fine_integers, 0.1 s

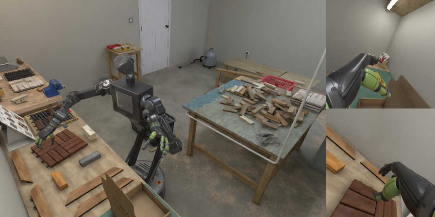R 591 -271 155, 22 -6 -97, 97 -5 22, 61, tips 15 9 125, 24 84 125, 7 84 126, -10 40 66, -21 39 60. L 392 501 413, 92 20 -35, 8 -94 -34, 96, tips 15 12 123, 21 -106 124, 4 -106 125, -13 -107 122, -28 -104 102. Base. Camera 971 977 1126, -68 -49 -54, -59 81 1
59149,-27097,15490,21399,20198,1755,6061,1485,866,12465,2379,8434,12543,664,8420,12558,-974,3990,6608,-2098,3931,5960,39176,50054,41339,-23262,1823,-15566,9600,1506,1200,12308,2110,-10571,12422,399,-10625,12529,-1255,-10688,12155,-2815,-10441,10220,0,0,0

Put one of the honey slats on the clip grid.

61481,-20920,14065,21838,19636,2273,6095,1490,868,12458,2376,8480,12542,662,8435,12561,-978,3982,6598,-2161,3948,5942,39160,50071,41330,-23263,1827,-15567,9600,1502,1195,12310,2112,-10562,12425,399,-10616,12531,-1257,-10692,12153,-2815,-10435,10223,-11,-25,-1
